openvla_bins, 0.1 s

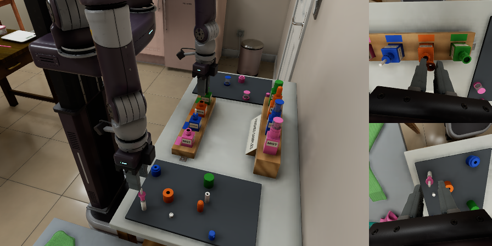R -115 139 662, -1 78 63, 29 -60 74, 31. L 70 -120 994, 0 78 62, 48 -55 69, 18. Base. Camera 646, 1 -78 -62

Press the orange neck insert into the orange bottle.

128 128 128 128 128 128 85 128 131 129 128 128 128 27 128 128 128
